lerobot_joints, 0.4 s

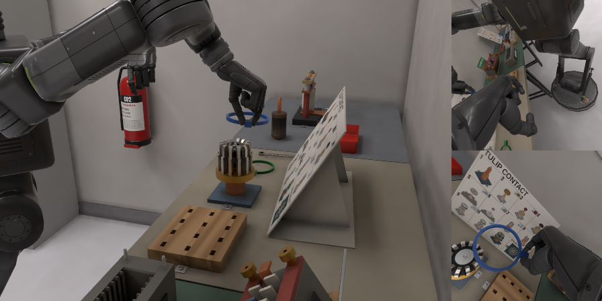R joints 126 37 -119 110 79 -84 102, 483 -206 1149, -2 -3 -100, 83 -56 0, 2, tips 14 35 123, 16 59 126, 7 45 63, -10 43 56, -22 42 51. L joints 92 54 -76 108 129 -88 -63, 339 171 1151, 0 0 -100, 51 86 0, 30, tips 16 -16 107, 16 -78 108, 6 -43 74, -10 -40 66, -21 -39 59. Torso joints 376. Base. Camera 18 -1015 1430, 42 84 -36, 89 -45 -1
{"right_j1.pos": 126.3, "right_j2.pos": 37.1, "right_j3.pos": -119.4, "right_j4.pos": 109.6, "right_j5.pos": 78.6, "right_j6.pos": -84.1, "right_j7.pos": 102.0, "right_grip.pos": 2, "right_thumb_x.pos": 13.8, "right_thumb_y.pos": 35.0, "right_thumb_z.pos": 123.4, "right_index_x.pos": 16.0, "right_index_y.pos": 58.7, "right_index_z.pos": 125.7, "right_middle_x.pos": 6.6, "right_middle_y.pos": 45.3, "right_middle_z.pos": 63.2, "right_ring_x.pos": -10.0, "right_ring_y.pos": 43.2, "right_ring_z.pos": 55.8, "right_little_x.pos": -21.8, "right_little_y.pos": 41.5, "right_little_z.pos": 51.2, "left_j1.pos": 91.8, "left_j2.pos": 54.4, "left_j3.pos": -75.5, "left_j4.pos": 107.8, "left_j5.pos": 129.4, "left_j6.pos": -88.4, "left_j7.pos": -62.6, "left_grip.pos": 31, "left_thumb_x.pos": 16.2, "left_thumb_y.pos": -16.3, "left_thumb_z.pos": 106.9, "left_index_x.pos": 16.5, "left_index_y.pos": -78.1, "left_index_z.pos": 107.8, "left_middle_x.pos": 6.1, "left_middle_y.pos": -43.5, "left_middle_z.pos": 74.0, "left_ring_x.pos": -9.7, "left_ring_y.pos": -40.3, "left_ring_z.pos": 66.1, "left_little_x.pos": -21.4, "left_little_y.pos": -38.9, "left_little_z.pos": 59.4, "t1.pos": 375.9, "forward.pos": 0.0, "left.pos": 0.0, "turn_left.pos": 0.0}

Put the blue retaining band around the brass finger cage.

{"right_j1.pos": 119.6, "right_j2.pos": 24.0, "right_j3.pos": -118.3, "right_j4.pos": 108.0, "right_j5.pos": 80.7, "right_j6.pos": -88.6, "right_j7.pos": 123.5, "right_grip.pos": 0, "right_thumb_x.pos": 21.4, "right_thumb_y.pos": 73.1, "right_thumb_z.pos": 102.4, "right_index_x.pos": 24.9, "right_index_y.pos": 17.8, "right_index_z.pos": 100.5, "right_middle_x.pos": 6.6, "right_middle_y.pos": 45.2, "right_middle_z.pos": 63.0, "right_ring_x.pos": -10.3, "right_ring_y.pos": 42.6, "right_ring_z.pos": 55.9, "right_little_x.pos": -21.4, "right_little_y.pos": 41.5, "right_little_z.pos": 51.2, "left_j1.pos": 91.7, "left_j2.pos": 54.5, "left_j3.pos": -75.6, "left_j4.pos": 108.0, "left_j5.pos": 129.3, "left_j6.pos": -88.2, "left_j7.pos": -62.6, "left_grip.pos": 31, "left_thumb_x.pos": 16.2, "left_thumb_y.pos": -16.1, "left_thumb_z.pos": 106.9, "left_index_x.pos": 16.5, "left_index_y.pos": -78.2, "left_index_z.pos": 107.8, "left_middle_x.pos": 6.1, "left_middle_y.pos": -43.4, "left_middle_z.pos": 73.2, "left_ring_x.pos": -9.7, "left_ring_y.pos": -40.3, "left_ring_z.pos": 66.2, "left_little_x.pos": -21.5, "left_little_y.pos": -38.9, "left_little_z.pos": 59.8, "t1.pos": 377.1, "forward.pos": 0.1, "left.pos": 0.1, "turn_left.pos": 0.0}
